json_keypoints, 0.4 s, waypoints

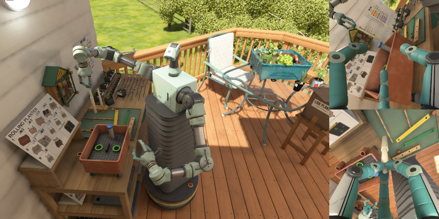R 484 -376 1282, 0 0 -100, -99 15 0, 4, tips 0 -9 146, 10 6 146, -8 5 146. L 391 154 1076, -11 -99 0, -86 10 -50, 67, tips 0 42 146, 36 -21 147, -36 -21 146. Base. Camera 752 900 1999, -47 -64 -61, -81 58 1
{"right": {"points": [484.3, -375.5, 1401.9, 495.9, -377.5, 1281.9, 472.6, -373.8, 1281.9], "thumb": [0.0, -8.7, 145.7], "index": [9.8, 5.7, 145.7], "middle": [-8.2, 4.5, 146.2]}, "left": {"points": [404.3, 273.6, 1076.6, 353.0, 158.8, 1054.4, 428.0, 150.1, 1098.5], "thumb": [0.0, 41.7, 146.3], "index": [36.4, -21.1, 146.9], "middle": [-35.8, -20.6, 146.0]}, "base": [0.0, 0.0, 0.000]}

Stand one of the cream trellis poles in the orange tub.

{"right": {"points": [570.8, -244.0, 1405.0, 586.5, -245.8, 1285.0, 555.5, -240.9, 1285.0], "thumb": [0.0, 9.1, 134.9], "index": [-12.9, -6.5, 129.7], "middle": [15.0, -9.3, 129.2]}, "left": {"points": [404.4, 274.8, 1076.3, 353.1, 159.9, 1054.1, 428.1, 151.2, 1098.2], "index": [36.3, -21.0, 147.0], "middle": [-36.2, -20.7, 146.1]}, "base": [0.0, 0.1, 0.000]}
